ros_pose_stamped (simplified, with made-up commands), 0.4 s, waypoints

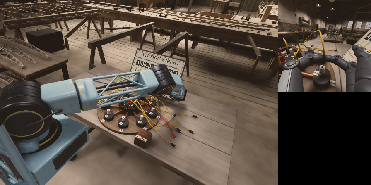R 820 -36 988, -13 99 0, 99 13 1, 5, tips 0 -18 157, 30 94 176, 0 11 159, -30 100 175. Base. Camera -121 -454 1621, 75 35 -56, 46 -88 6
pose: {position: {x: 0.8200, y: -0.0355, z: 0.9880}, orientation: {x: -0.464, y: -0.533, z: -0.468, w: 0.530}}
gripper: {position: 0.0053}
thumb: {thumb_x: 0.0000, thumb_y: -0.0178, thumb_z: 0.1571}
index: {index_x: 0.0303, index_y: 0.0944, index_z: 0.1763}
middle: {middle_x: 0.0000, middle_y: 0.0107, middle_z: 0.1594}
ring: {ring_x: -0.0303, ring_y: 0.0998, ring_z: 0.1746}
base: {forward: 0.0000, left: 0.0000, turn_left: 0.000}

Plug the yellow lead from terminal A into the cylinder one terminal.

pose: {position: {x: 0.8180, y: -0.0329, z: 0.9835}, orientation: {x: -0.465, y: -0.534, z: -0.467, w: 0.530}}
gripper: {position: 0.0000}
thumb: {thumb_x: 0.0000, thumb_y: -0.0011, thumb_z: 0.1470}
middle: {middle_x: 0.0000, middle_y: -0.0154, middle_z: 0.1419}
ring: {ring_x: -0.0303, ring_y: 0.0995, ring_z: 0.1747}
base: {forward: -0.0001, left: 0.0000, turn_left: 0.000}
